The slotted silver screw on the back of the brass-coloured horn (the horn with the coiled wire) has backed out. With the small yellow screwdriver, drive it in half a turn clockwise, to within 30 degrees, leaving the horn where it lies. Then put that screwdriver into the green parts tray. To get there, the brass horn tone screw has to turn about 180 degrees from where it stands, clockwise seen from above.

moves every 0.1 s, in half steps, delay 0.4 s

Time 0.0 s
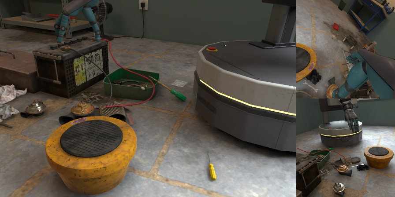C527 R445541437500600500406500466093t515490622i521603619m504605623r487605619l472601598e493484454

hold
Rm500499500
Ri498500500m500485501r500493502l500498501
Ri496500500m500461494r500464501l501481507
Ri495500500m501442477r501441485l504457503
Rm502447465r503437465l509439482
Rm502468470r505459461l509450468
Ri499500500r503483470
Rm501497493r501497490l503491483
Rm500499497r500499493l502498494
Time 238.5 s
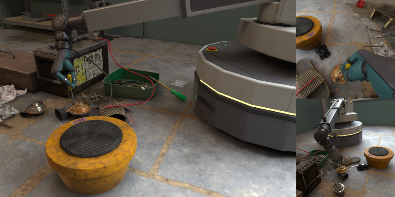C527 R428592467555583492433539437000t518550620i526557622m504530610r492529564l483531557e441536489

hold
R501518502501506497500
R500518500500514496500
R500518500502516495500
R501518502502516495500i493479491
R501520502500516496500
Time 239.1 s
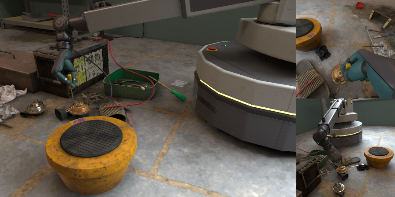C527 R428593467555583490432538437000t518550620i526557622m504530611r492529564l483531557e441537491

R501520502500514496500
hold
R504516498501504497500
R504516498
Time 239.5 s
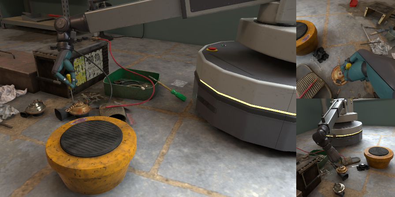C527 R427593467556581484427540444000t518551620i526556622m504530611r492529564l483531557e442538491

hold
hold
R503514501501498502500
R503514501504496507500
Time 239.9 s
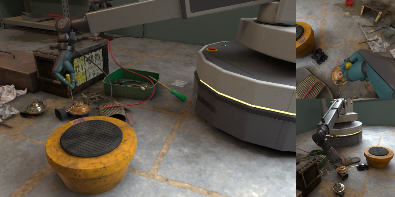C527 R427594467556580480424540449000t518551619i527556621m504530611r492529564l483531557e443538492

R502512499504496512500
R500512500504494512500
R500512500504494512500
R500512500503494514500
R500512500501494511500
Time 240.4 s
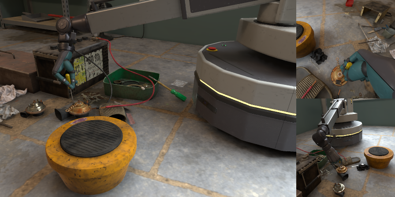C527 R427594467554582481423539449000t518551619i527556621m504530611r492529564l483531557e444538492

hold
hold
R500512500503500501500
hold
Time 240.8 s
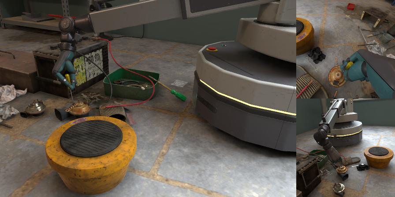C527 R426594467547587485422532446000t519551620i527556622m504531611r492529564l483531557e447538491

hold
hold
R501514502500502500500
R499516503498506496500
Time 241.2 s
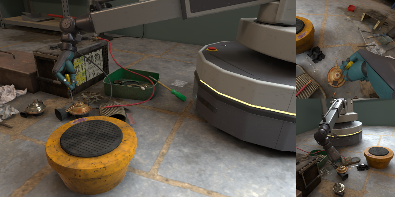C527 R426595467545588486422531445000t520551620i527557622m504531611r492529564l483531557e447538491

R496518502499510494500
R496518502499512494500
R499520503499514494500
R499520503499518494500
R499518503499514494500
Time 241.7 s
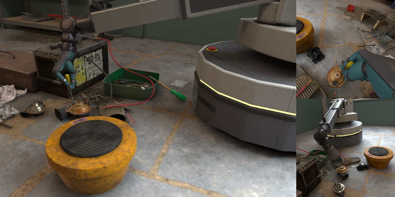C527 R426595468546587484422532446000t520551620i527557622m504530611r492529564l483531557e447538491

hold
hold
R504518498500502500500
hold
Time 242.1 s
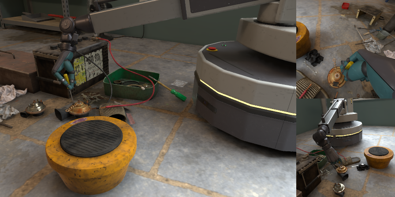C527 R425595468548585478418535454000t520550620i527556622m504530611r492529564l483531557e446539493

hold
R504518498502502499500
R502518499504510495500
R501518497506518495500
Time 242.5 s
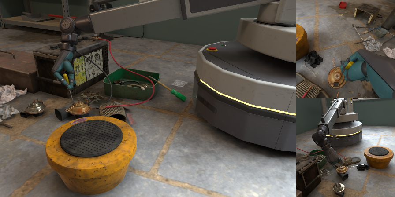C527 R425595468549584476417535456000t520550620i527556622m504531611r492529564l483531557e446539493

R501518497505522493500
R501518497505522493500
R502518499
hold
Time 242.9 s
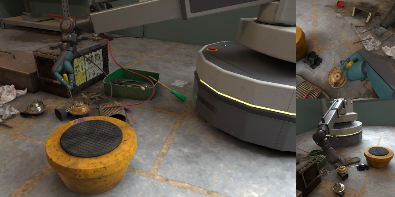C527 R424595468549583474416537461000t520551620i527556622m504531611r492529564l483531557e446539493

R504518498502502499500
R504518498
hold
hold
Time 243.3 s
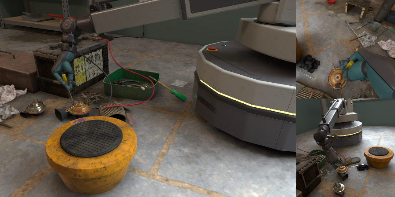C527 R424595468548583470413540472000t519551620i527556622m504531611r492529564l483531557e448538492

R504516500
R504516503504500500500
R503516505
R503518505504500500500
R504518507505500502500
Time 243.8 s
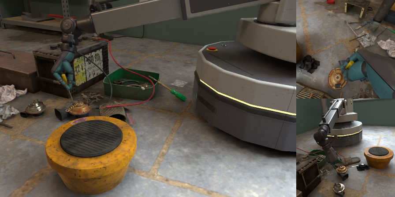C527 R424595467548583470413540473000t519551620i527556622m504531611r492529564l483531557e448538492

R504516507507500501500
R503516505
R504516503504500500500
hold
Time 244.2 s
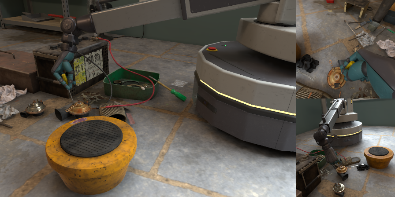C527 R424595468547583471413540473000t520551620i527556622m504531612r492529564l483531557e448538492

Rm500503502
R503516501
hold
hold
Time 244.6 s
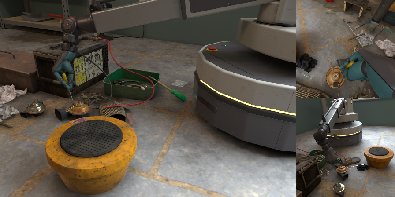C527 R424595469546584473412540474000t521551620i528557622m504532612r492529564l483531557e448538492

R503518501503502501500
R505518502502508499500
R506518503502514499500
R506520503502518499500
R508520503504520498500
R507518501505522497500
R505518497507516496500
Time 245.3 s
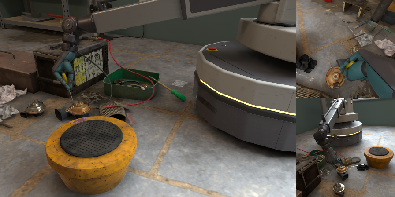C527 R423596469546584472412540476000t521551620i528557622m504532612r492529564l483531557e449538492

R504520498505508497500
hold
hold
hold
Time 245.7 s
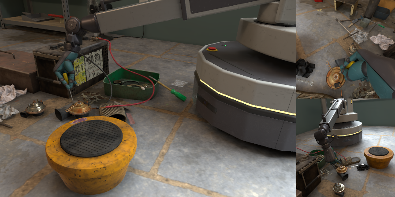C527 R424596470542584465409541490000t521551620i528557622m504532612r492529564l483531557e452538492

R506520499504508498500
R508518498504518500500
R510518497504528500500
R512518498504534500500
R512518498504538500500
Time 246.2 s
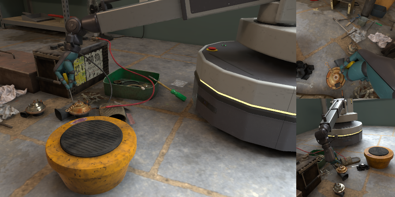C527 R424596470541584465409542493000t521550620i528557622m504532612r492529564l483531557e453538491

R512518498504540500500
R512520498506540499500
R512518496506538499500
R511518494504538500500
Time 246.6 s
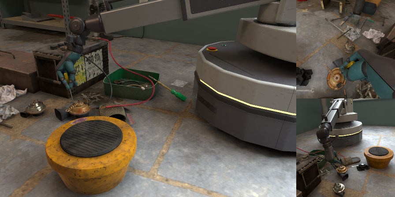C527 R424596470534585459409541510000t521550620i528556622m504533612r492529564l483531557e457537489

R511520494504540500500
R511520494506538499500
R511520494506536499500
R509520495504528498500
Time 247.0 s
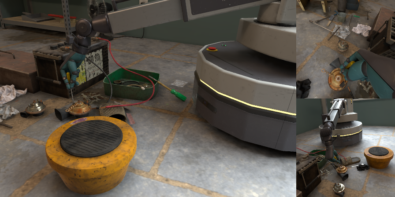C527 R425595470521586453415540535000t521550620i528557622m504532612r492529564l483531557e464537485

hold
R503520496
R503520496503502496500
hold
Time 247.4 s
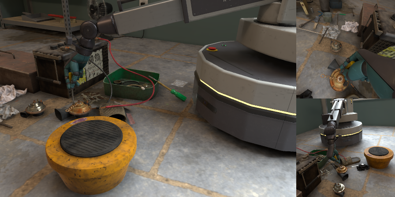C527 R426595469507587451427538557000t520550620i528556622m504532612r492529564l483531557e470537480

hold
R505520497504508498500
R506520495504518498500
R508518494504528498500
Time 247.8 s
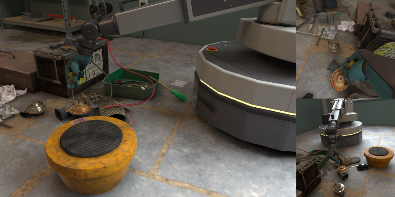C527 R426595469504587451431538561000t520550620i528556622m504532612r492529564l483531557e470537478

R508520494504536498500
R507520492504540498500
R507520492504540498500
R507520492504538498500
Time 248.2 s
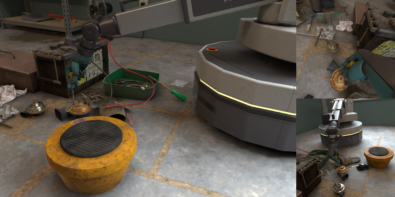C527 R427595469501587451434537565000t520550620i528556622m504532612r492529564l483531557e471536477

R506518490504538498500
R504520491504538495500
R504520491504534495500
R503520494504528498500
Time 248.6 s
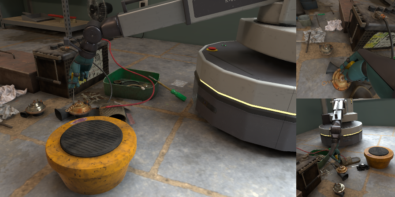C527 R427595468487588454453535581000t520550620i528556622m504532612r492529564l483531557e474537471

R503520494502522499500
R502518495501514497500
hold
hold
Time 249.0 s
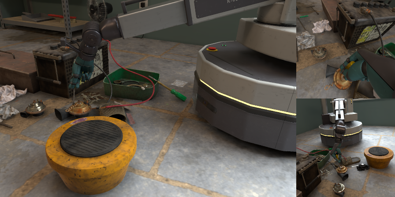C527 R428595467476589461475533591000t520551620i528556622m504532612r492529564l483531557e474537464

R502520499500502496500
hold
R501518497501498497500
R498516496500492500500
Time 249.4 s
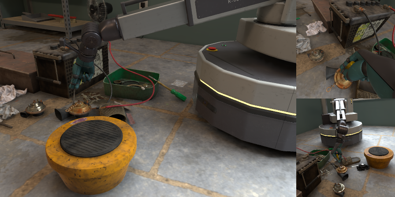C527 R428595466471589464484533593000t520551620i528556622m504532612r492529564l483531557e474537461

R498514496499486503500
R497512499499484503500
R497512499497482504500
R496514497497482504500
R499512498498486501500
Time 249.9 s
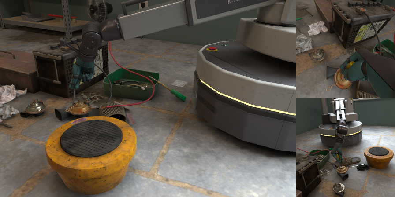C527 R428595466472589463481532593000t520551620i528556622m504532612r492529564l483531557e474537462

hold
Rm501505504
hold
hold
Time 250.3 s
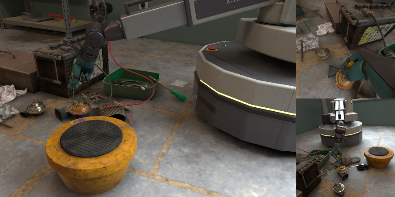C527 R427595466474587458466533588000t519551619i528557622m504531611r492529564l483531557e476537465

R499512498499496498500t500521488i492481493m501507506
R498510496496490502500t499517491i493483494m501509507
R497508495495486503500t498514493i493485495m501510508
R497508495495484503500t498512493i492487495
R497508495495484503500t498510494i493487495m501511507
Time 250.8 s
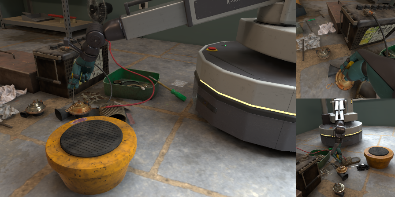C527 R427595466475587457465533588000t519551619i528557622m504531611r492529564l483531557e476537465

R498508496494484501500t498509495i494487495m501511507
R498508496496486500500t499508496m501512508
Ri495487496
Rt499508497m501513509
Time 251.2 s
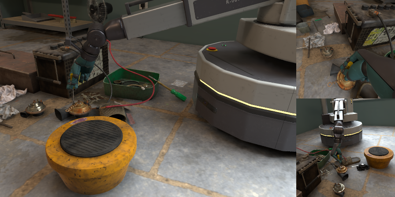C527 R426595465477585452455535583000t519551620i527558622m504531612r492529564l483531557e477538468

Rt499507497i496487496
hold
hold
Ri495488496
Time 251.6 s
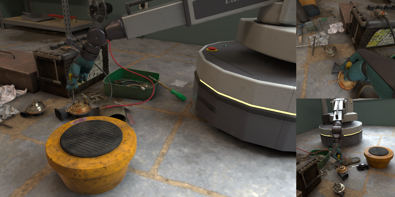C527 R426595464480584449449536578000t518551620i526558622m505531612r492529564l483531557e477538470

R501508497499496498500
R502506495499492498500m501512507
R502506495500486500500
R502506495502480499500
R502506495501476497500m501512508
R500504496501476497500
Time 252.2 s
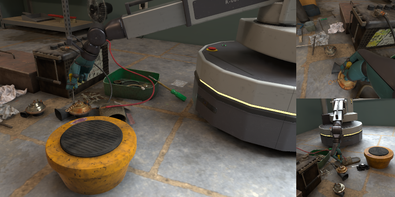C527 R426595464481584449449536578000t518551620i527558622m504531612r492529564l483531557e477538471

R500504496502476499500i496488496
R502504495500476500500
R503504496499476498500
R501504497499478498500
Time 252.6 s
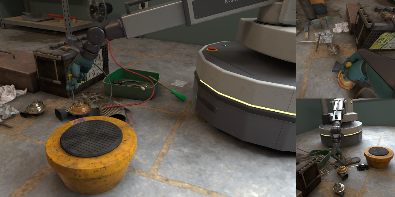C527 R427595463487584448441536572000t518551620i527559622m504531611r492529564l483531557e476538472

R501504497498484501500
R501504497m501511507
hold
hold
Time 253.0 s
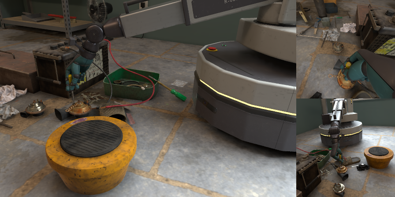C527 R427595462496585447429535561000t518551620i528558622m504532612r492529564l483531557e475537475

R501504497499494498500
R500504496501486497500
R500504496500482500500
R500504496500478500500
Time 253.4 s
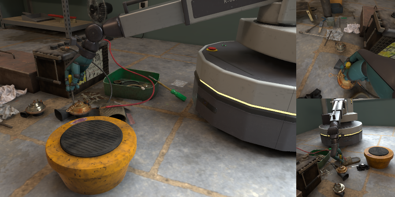C527 R428595462501584446424535555000t518552620i528559622m505531612r492529564l483531557e475538476

R500504496500476500500
R498504496500476500500
R501502497500476500500i495489497
R501502497499478498500
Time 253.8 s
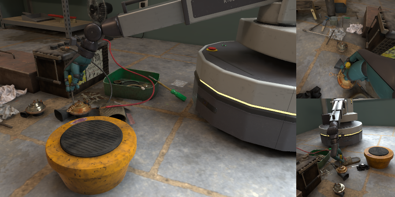C527 R428595462505585447420536549000t518552620i528559622m505532612r492529564l483531557e473538477

R499504498499484498500t499506497
R499504498
R501504497500496500500
hold
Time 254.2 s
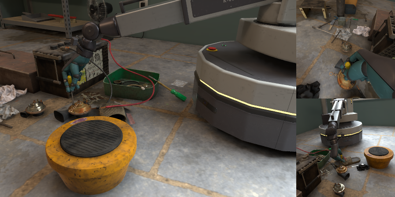C527 R428595461514585449413535535000t518552620i528559622m505532612r492529564l483531557e471538479

hold
hold
R500504500497496499500
R500502500497488499500
